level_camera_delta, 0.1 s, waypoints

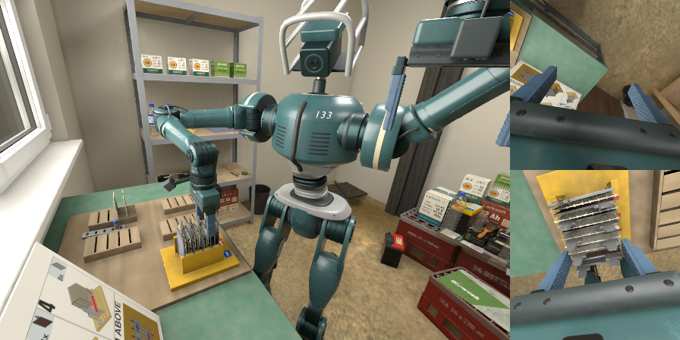R -123 381 545, 0 100 1, -51 0 86, 77. L 245 44 296, 0 100 0, 80 0 -59, 110. Base. Camera 1350, 2 36 93, 100 -5 0

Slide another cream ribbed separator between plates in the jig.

R500500500500500500513 L500500500 B500500500
